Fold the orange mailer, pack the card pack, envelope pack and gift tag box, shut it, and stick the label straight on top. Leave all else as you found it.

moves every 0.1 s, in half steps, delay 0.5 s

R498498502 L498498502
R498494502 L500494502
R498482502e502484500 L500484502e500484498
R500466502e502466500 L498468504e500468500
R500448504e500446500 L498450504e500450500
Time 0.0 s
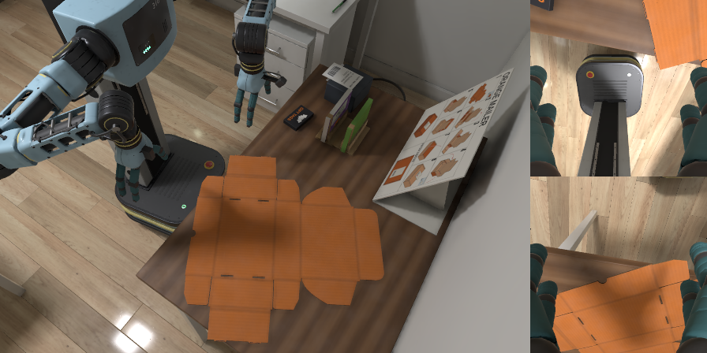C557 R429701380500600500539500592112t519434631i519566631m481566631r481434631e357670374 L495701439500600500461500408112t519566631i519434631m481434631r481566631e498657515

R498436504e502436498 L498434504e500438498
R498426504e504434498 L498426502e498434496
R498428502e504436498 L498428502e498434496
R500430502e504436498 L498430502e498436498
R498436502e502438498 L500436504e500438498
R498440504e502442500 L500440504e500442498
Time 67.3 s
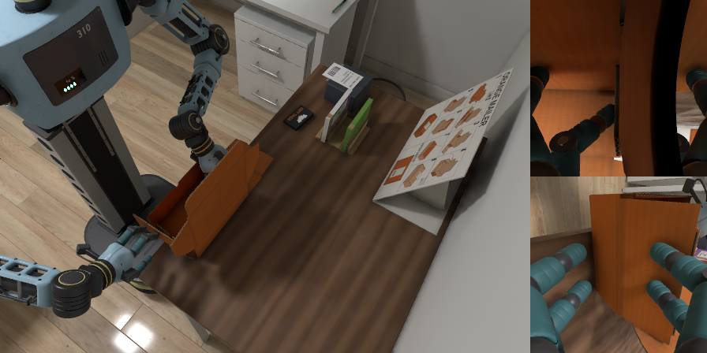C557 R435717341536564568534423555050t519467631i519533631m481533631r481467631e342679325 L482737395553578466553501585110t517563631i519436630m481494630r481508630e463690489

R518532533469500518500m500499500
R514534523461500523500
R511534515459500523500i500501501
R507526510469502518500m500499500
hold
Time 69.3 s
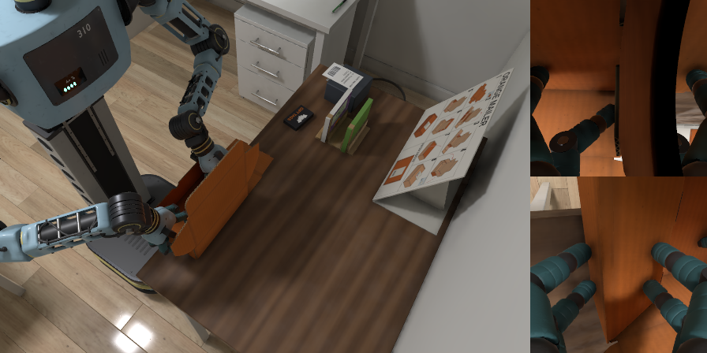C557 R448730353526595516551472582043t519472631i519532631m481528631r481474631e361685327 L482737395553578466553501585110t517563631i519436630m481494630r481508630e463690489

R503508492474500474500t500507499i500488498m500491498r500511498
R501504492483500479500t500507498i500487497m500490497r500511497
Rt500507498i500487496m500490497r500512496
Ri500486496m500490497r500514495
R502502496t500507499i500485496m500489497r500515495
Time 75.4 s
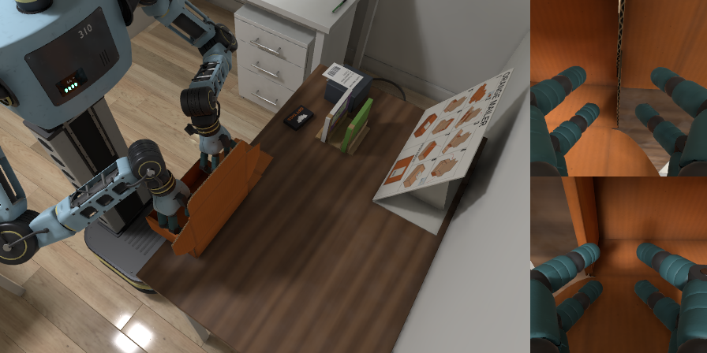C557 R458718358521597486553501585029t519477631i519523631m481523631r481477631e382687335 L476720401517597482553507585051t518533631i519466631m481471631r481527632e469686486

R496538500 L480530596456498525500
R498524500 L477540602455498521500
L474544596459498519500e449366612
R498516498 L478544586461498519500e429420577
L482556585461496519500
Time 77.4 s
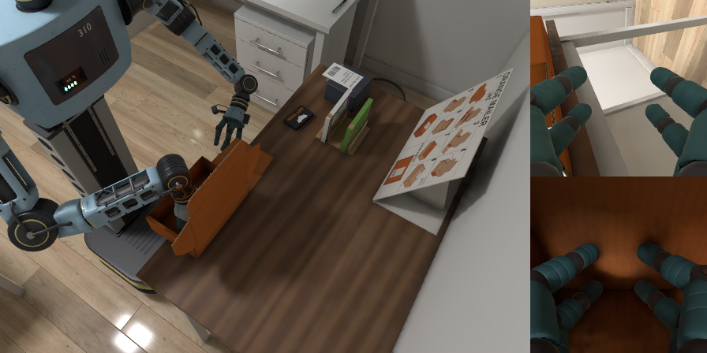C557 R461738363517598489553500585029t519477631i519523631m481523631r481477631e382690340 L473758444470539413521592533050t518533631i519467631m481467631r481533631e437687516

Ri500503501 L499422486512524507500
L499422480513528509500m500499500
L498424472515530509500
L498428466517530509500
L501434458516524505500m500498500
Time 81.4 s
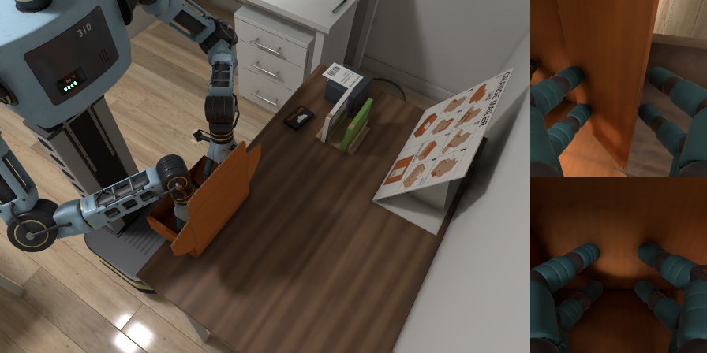C557 R461738363517598489553500585029t518478631i519523631m481523631r481477631e382690340 L476732397506596474552519583051t518531631i519464631m481467631r481525631e469686486

Rt500496501 L506504504491500481500t500494499i500511498m500509498r500491498
L504502504493500488500t500493499i500512498m500510498r500490498
Ri500505502 L504500506t500494499i500512498m500510498r500489497
L504500506498500496500t500495499i500512497m500510497r500488496
Rt501496501 Lt500495499i500513496m500511496r500487495
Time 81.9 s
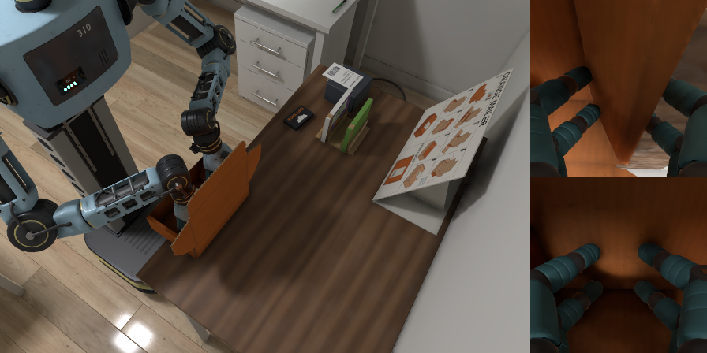C557 R461738363517598489553500585029t518478631i519523631m481523631r481477631e382690340 L480735396536590477553501585034t518523630i519473630m481478630r481518630e467688485

Lt500495498i500515495m500513495r500486494
Li500517495m500514494r500485494
Lt500495498i500518494m500516494r500484493
Lt500494498i500519494m500517494r500483493
Lt500493498i500520493m500518493r500482492
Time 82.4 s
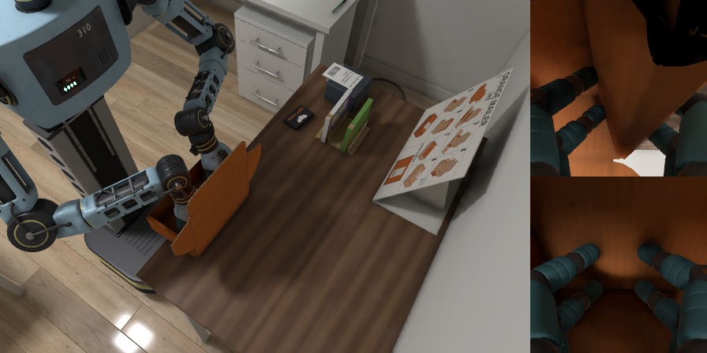C557 R461738363517598490553500585029t518477631i519523631m481523631r481477631e382690340 L481735396542587473553501585023t518516629i519477630m481482630r481514630e466688487

Lt500493497i500521492m500519492r500481491
L502502504500500496500t500492497i500521492r500480490
L500500504491500485500t500491497i500522492m500520491r500479490
Rt501495501i500505501 L494500504484500471500t500493497i500518493m500518492r500481490
L490498505478500463500t500496499i500510497m500513495r500486493
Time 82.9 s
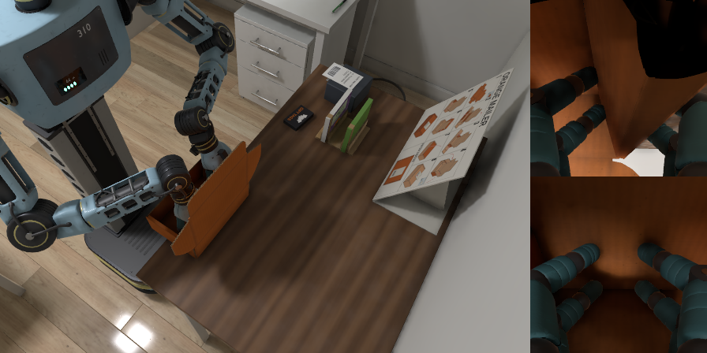C557 R461738363517598490553499585029t519477631i519523631m481523631r481477631e382690340 L481735396542586473553501585021t518515629i519478630m481482630r481514630e466688487

L488498501475502462500t500495499i500507498m500512496r500486494
Rt500496502 L488502501480502467500t500497500i500505499m500510497r500487495
Ri500506502 L488508501484502475500t500497500i500504499m500509497
L490516499489500481500t500498500m500508497r500488495
Ri500506502 L492522499489500485500i500502500m500507498
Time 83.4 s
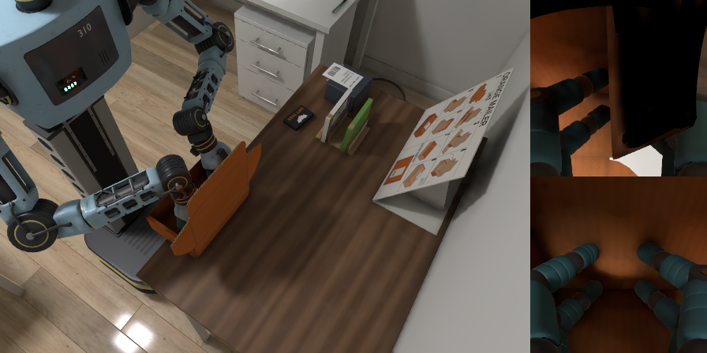C557 R462738363517598490552500585029t519477631i519522631m481523631r481477631e382690340 L481736397550581469553500585005t518511627i519490627m481489628r481509628e464688490

Rt501496502 Lm500507497r500489495
L494522498m500506497
Ri500507502
Lr500489495
Lr500489496
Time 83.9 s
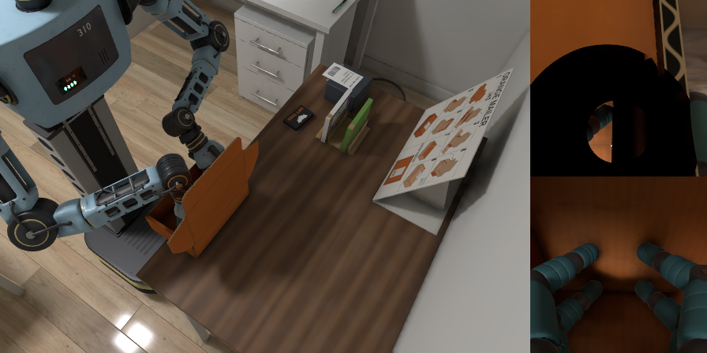C557 R461737364517598489553500585029t518477631i519522631m481523631r481477631e382690340 L480735397563567461553500585006t518512629i519490627m481489629r481510630e462689493

Lm500505498
hold
R498520498t501494501i500509502m500502500r500498500 Lr500489495
R498488498t501480500i500523500m500514500r500486500 L498512500498500494500t500493497i500506497m500510495r500484492
R498442496t501476499i500527499m500515500r500485500 L500500500500500500500i500507497m500511495
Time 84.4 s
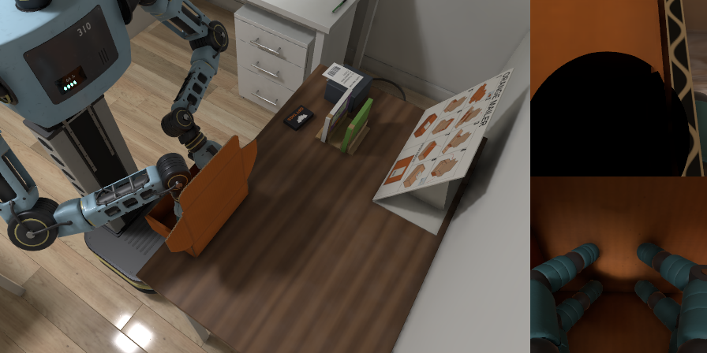C557 R461737364517598489553501585029t519477631i519523631m481523631r481477631e382690340 L480735397563567460553501585006t518513629i519490628m481489629r481511630e462689493

R498394496t500477499i500528499 L502496500502500502500r500484492
R500360498t499496499i500506499
R523376490498498498500t499506500i500495500 L512496497
R564410474498496500500i500490500 L529496490498498496500
R587442456500494500500t500505500 L545498483r500485493
R589460446500494500500i500496500 L553500478498496498500i500508496
R544466439 L555500478i500510495r500484493e521492479
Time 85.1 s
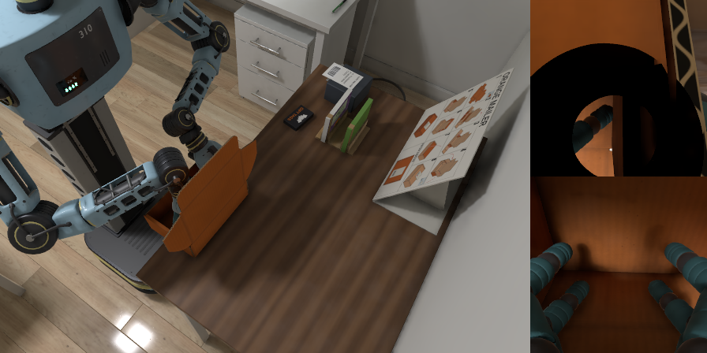C557 R461725363518598489553500585078t519453631i519548631m481537631r481463631e384688338 L480735397561569462553500585005t518511629i519490628m481489629r481510629e462689493

R490468435498496496500r500499500 L553500478500498500500
R437470428 L553500478500498498500
R405472424498498494500 L555502476
R389474421498500496500 L545500481m500512494
R381474422498500496500 L527500490498498498500
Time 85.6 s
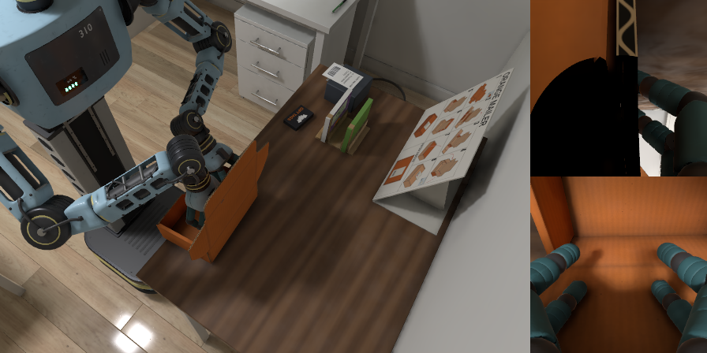C557 R475711355517598490550500587061t519461631i519539631m481538631r481463631e396680337 L489734394562568463551500586005t518510628i519489628m481489629r481510630e464688490

R379474424498500498500
R379474426496500498500 L502502500
R404480442
R442488466
hold
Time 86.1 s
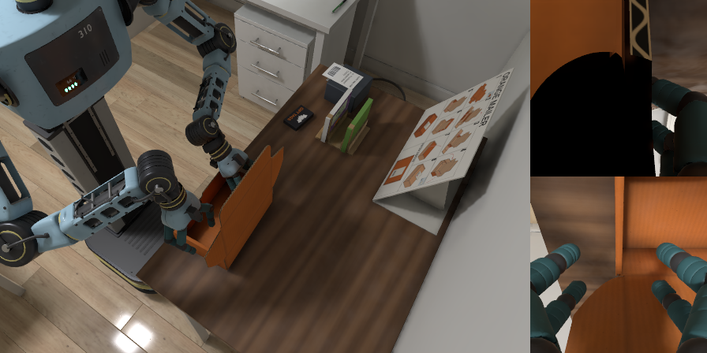C557 R459705340522597489549499587060t519461631i519538631m481538631r481462631e379680326 L498734390562569463550500586005t518510628i519489628m481489629r481509630e468687486

Lt500496498
hold
Lt500496499
hold
hold
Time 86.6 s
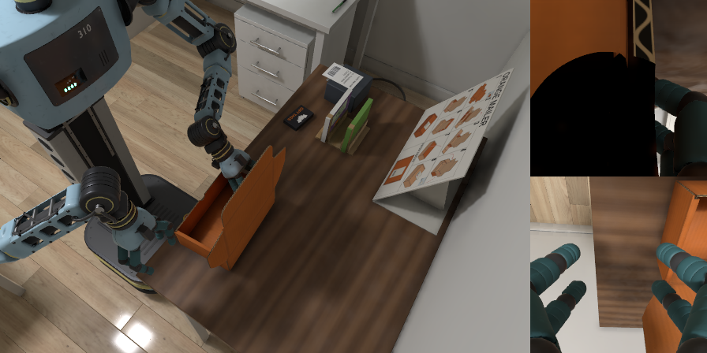C557 R442702329523596487549500587060t519461631i519538631m481538631r481462631e361676319 L499734390563569464550501587005t518510628i519489628m481489629r481509630e468687486

R496498502
hold
hold
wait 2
B500505499
B502515497
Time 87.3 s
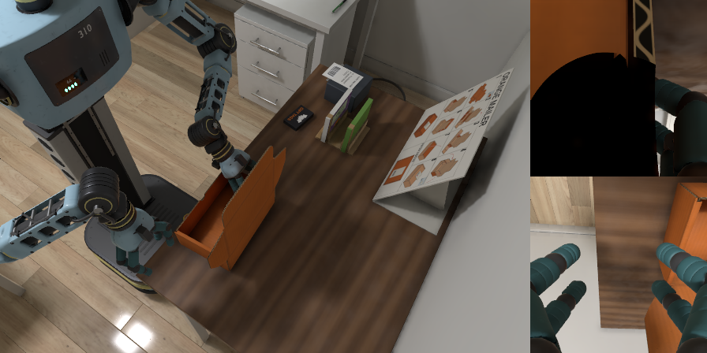C557 R442702329522597487549501587060t519461631i519538631m481538631r481462631e360676319 L499734390562569464550501587005t518510629i519489628m481489629r481509630e468687486

B503529495
Li500511495 B504541492
R507498510 B505552490
Lt500497499 B507559489
B507562489
B507562488
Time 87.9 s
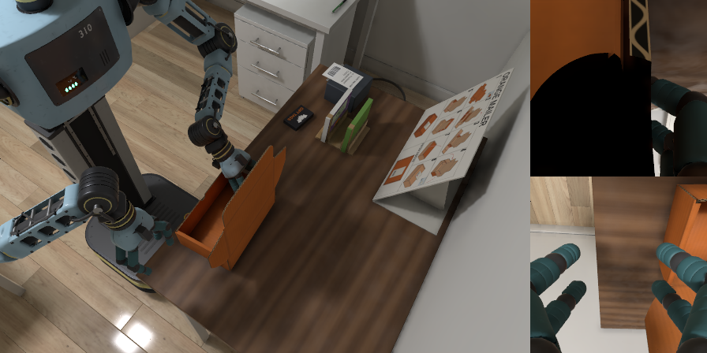C557 R443702331523597487550500587060t519461631i519538631m481538631r481462631e364676324 L500734391563569463550500587005t518510629i519489628m481489629r481509630e472687490

B507559489
B506552490
B504542492
B503530494
B502517497
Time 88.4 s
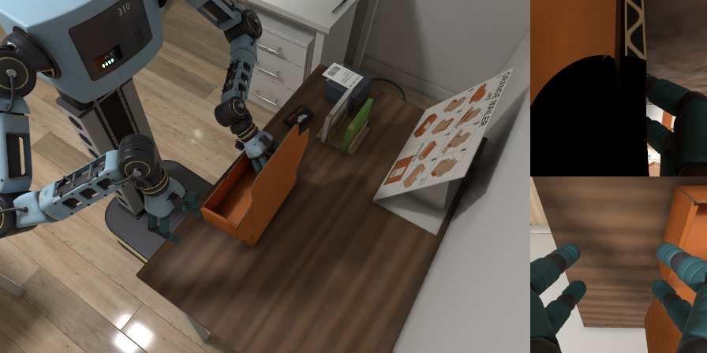C557 R459702352522597486553501585060t519461631i519538631m481538631r481462631e379676348 L518734410561569461553501585005t518510629i519489628m481489629r481510630e494687509

L496500496
hold
hold
hold
hold
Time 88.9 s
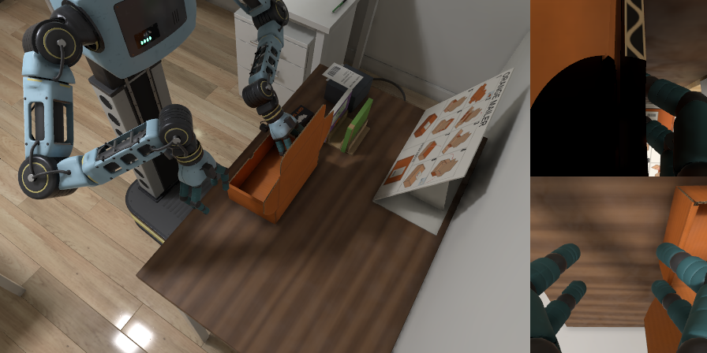C557 R472701367521597485555501583060t519461631i519538631m481538631r481462631e389676363 L533734423559569459556501583005t518510629i519489628m481489629r481509630e509687521

L500500502500500500500t500497499i500508497m500509496r500488495
L500500502t500499500i500503499m500503499r500496499
Lt500501500i500499500m500499500r500501500
Lt500503500i500497500m500497500r500503500
Lt500505500i500495500m500495500r500505500
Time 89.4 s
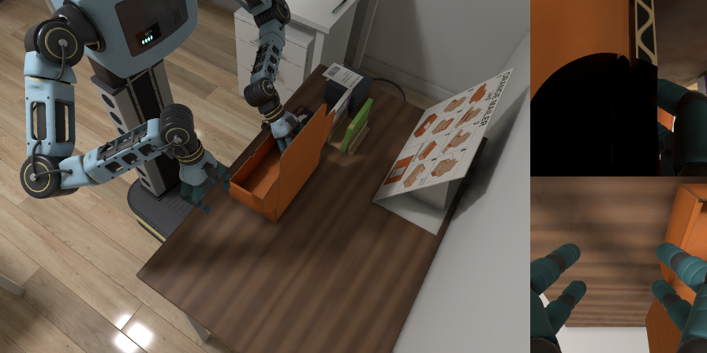C557 R471702367521597485555500583060t519461631i519538631m481538631r481462631e389676363 L533734423560569459556501583005t518510629i519489628m481489629r481509630e509687521

Lt500518501i500480501m500481501r500522500
Lt500523502i500475502m500477502r500527500
Lt500520501i500481502r500521500
Lt500511501r500511500
Lm500495500
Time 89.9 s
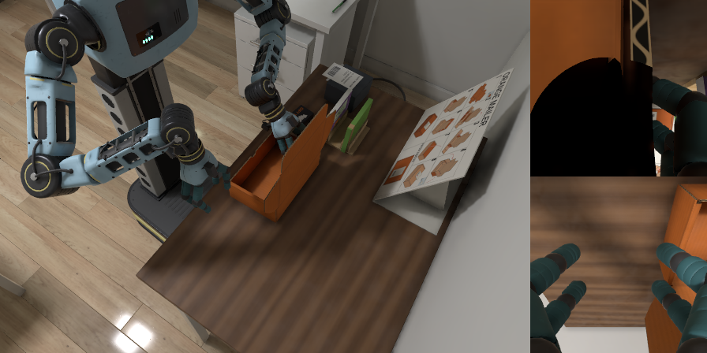C557 R471702367521597485555500583060t519461631i519538631m481538631r481462631e389676363 L533734423559570459556501583010t518512629i519487628m481486629r481512630e509687521

Li500498500
hold
L500494500500500502500m500499500
L500474496509500511500
L501450492518502523500
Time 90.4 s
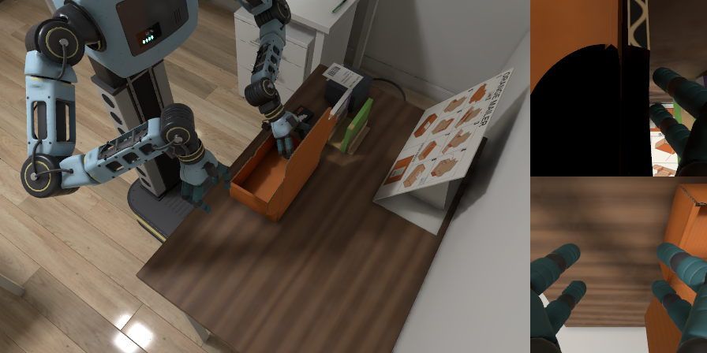C557 R471702367521597485555501583060t519461631i519538631m481538631r481462631e389676363 L533734423559569459556501583057t518537631i519464631m481464631r481537631e509687521

L503428490524502532500
L505416492527504538500
L506414500528508536500
L505420510526514532500
L504430526524526523500
L506440538521536515500
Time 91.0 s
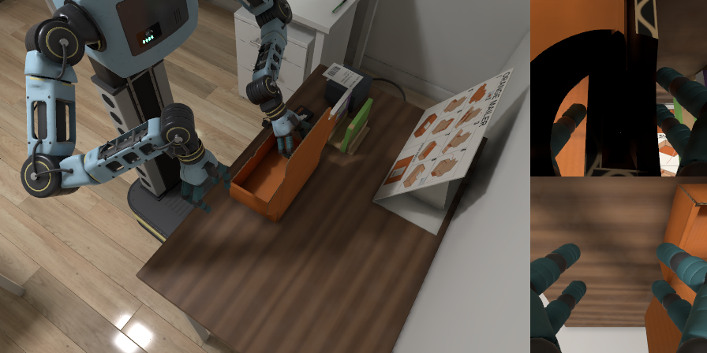C557 R471702367521597485556501583060t519461631i519538631m481538631r481462631e389676363 L533730423554576463556500583059t518538631i519463631m481462631r481538631e512685518

L507448548518542507500
L507454552516546505500
L510456553516546503500
L510458553516548503500
L507458552516548503500
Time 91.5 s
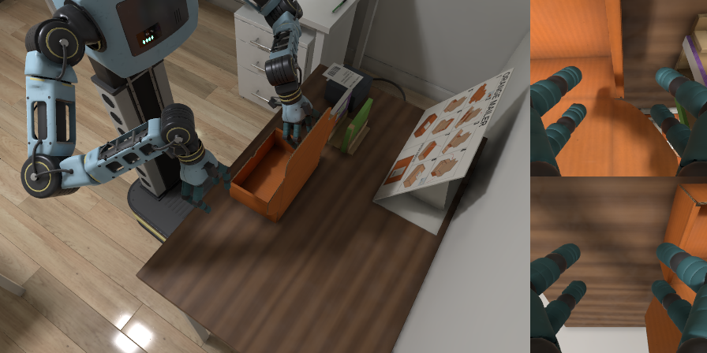C557 R471702367521597485555500583060t519461631i519538631m481538631r481462631e389676363 L534715424534591474564498577059t518538631i519463631m481462631r481538631e518678514

L508458554516548503500
L507458552514548503500
L511460551514548505500
L517468545514548505500
L527476538516548503500
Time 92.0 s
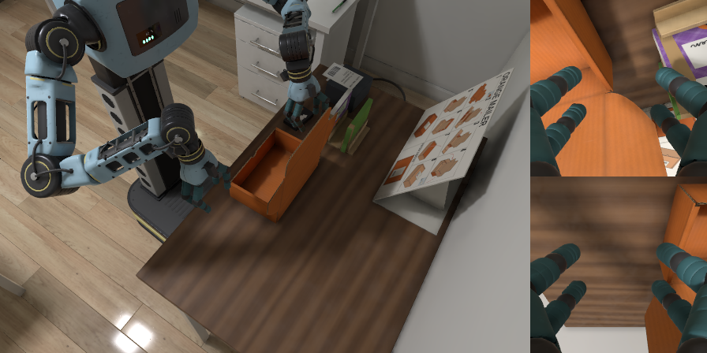C557 R471702367521597485555500583060t519461631i519538631m481538631r481462631e389676363 L535706434523594476584493553059t518538631i519463631m481462631r481538631e523671523

L534486530516548503500
L542494523516548503500
L545498519514548503500
L547502519514548503500
L549502519514548501500
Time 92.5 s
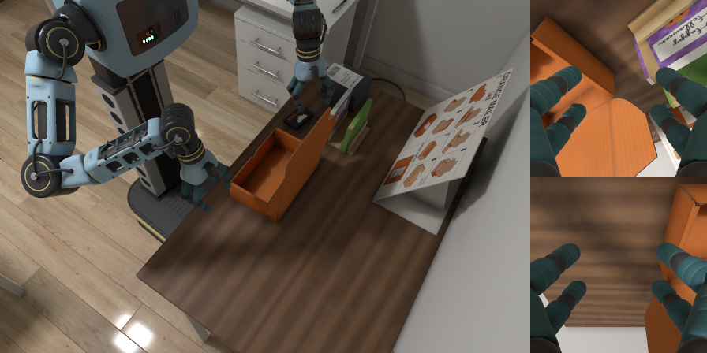C557 R471702367521597485555501583060t519461631i519538631m481538631r481462631e389676363 L537699444513597480597491521059t518538631i519462631m481462631r481538631e525664529

L549502519516548501500
L549500517514548501500
L547502517514548501500
L547502517514548501500
L545500517514544501500
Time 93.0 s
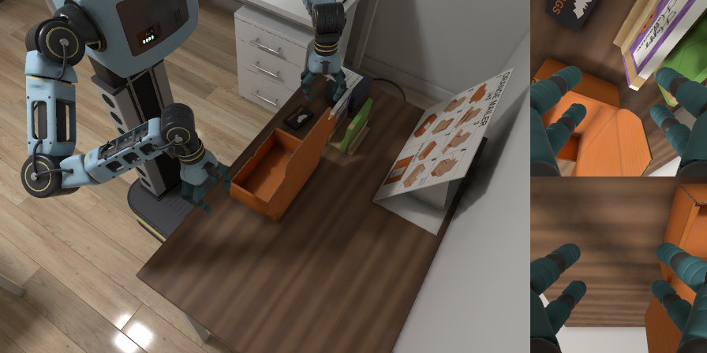C557 R472702367521597485555501583060t519461631i519538631m481538631r481462631e389676363 L546698448505599487599493487059t518538631i519462631m481462631r481538631e527660528

L531500512510532501500
hold
hold
hold
hold
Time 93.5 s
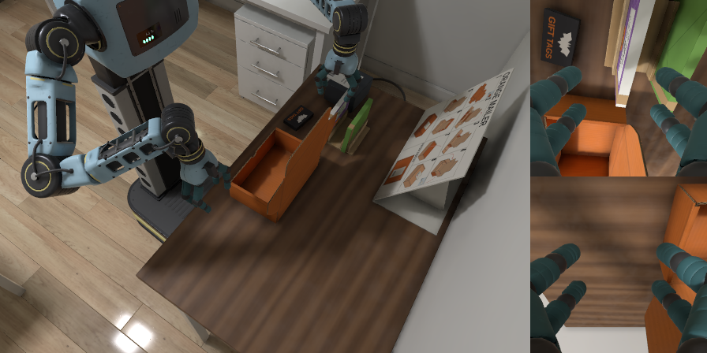C557 R472702367521597485556501583060t519461631i519538631m481538631r481462631e389676363 L556699452500600496589498454059t518538631i519462631m481462631r481538631e529658524

hold
hold
hold
L498498504
hold
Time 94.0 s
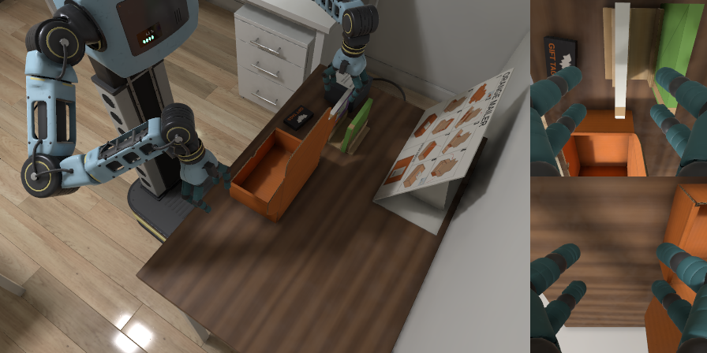C557 R472702367521597485556501583060t519461631i519538631m481538631r481462631e389676363 L559699453500600500583500445059t518538631i519462631m481462631r481538631e529658522

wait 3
L498512500t500495500i500505500m500505500r500495500
L498526500
L498538500t500495500i500505500m500505500r500495500
L498542500t500495500i500505500m500505500r500495500
L498542500t500495500i500505500m500505500r500495500
L498542500t500495500i500505500m500505500r500495500
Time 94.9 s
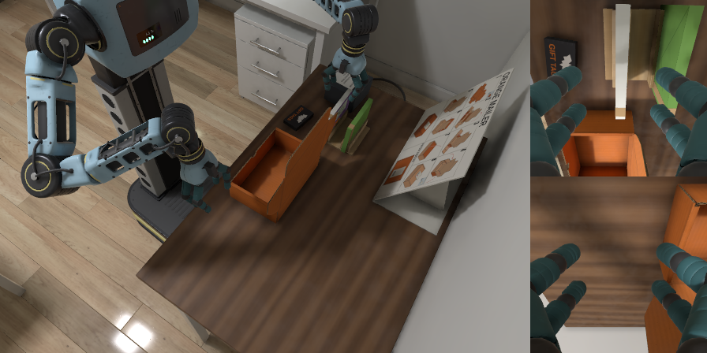C557 R472702367521597485555501583060t519461631i519538631m481538631r481462631e389676363 L559699453500600500583500445059t518538631i519463631m481462631r481538631e529658523

L498542498t500494500i500505500m500505500r500495500
L498542498t500494500i500504500m500505500r500495500
L498542498t500494500i500504500m500505500r500495500
L498540500t500494500i500504500m500505500r500495500
L498530500t500494500i500504500m500505500r500495500
